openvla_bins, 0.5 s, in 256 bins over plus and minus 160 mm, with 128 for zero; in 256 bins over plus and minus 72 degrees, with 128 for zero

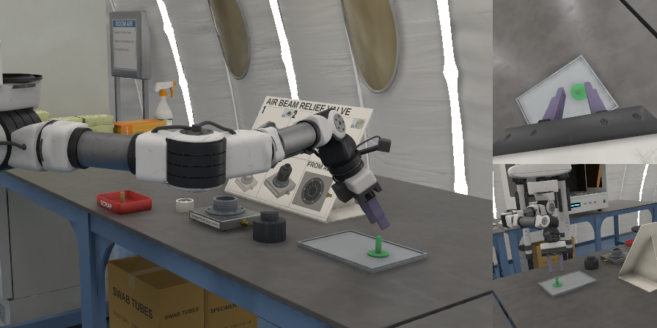R 265 112 1481, 51 81 30, 26 18 -95, 38. Base. Camera 464, 0 -98 -18

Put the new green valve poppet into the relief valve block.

128 151 129 128 129 128 87 128 128 128
